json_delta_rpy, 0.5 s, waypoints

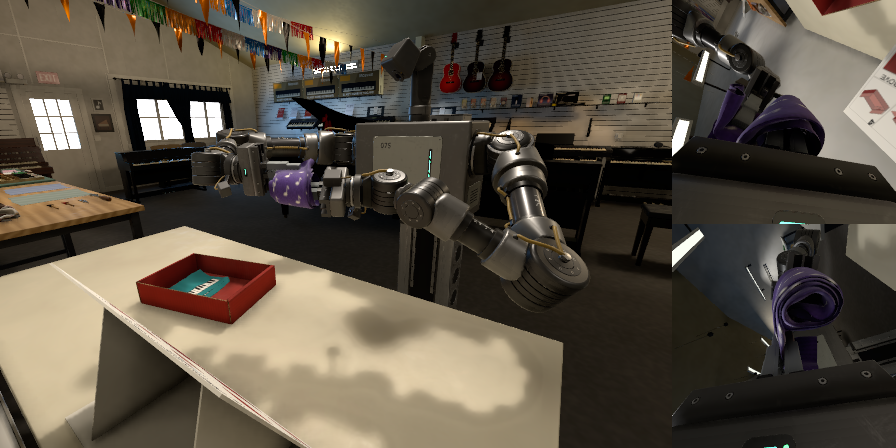R 492 -84 1160, -49 87 0, -12 -7 -99, 4. L 525 -68 1120, 50 -86 -1, 76 45 -46, 4. Base. Camera 980 424 1254, -74 -60 -30, -62 78 -2

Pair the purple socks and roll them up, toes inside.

{"right": {"position": {"x": -4.4, "y": -3.1, "z": -8.3}, "rotation": {"roll": 6.5, "pitch": -11.5, "yaw": -0.5}, "grip": 0.00}, "left": {"position": {"x": -0.5, "y": 0.1, "z": 1.0}, "rotation": {"roll": 3.6, "pitch": -6.6, "yaw": -0.3}, "grip": 0.00}}
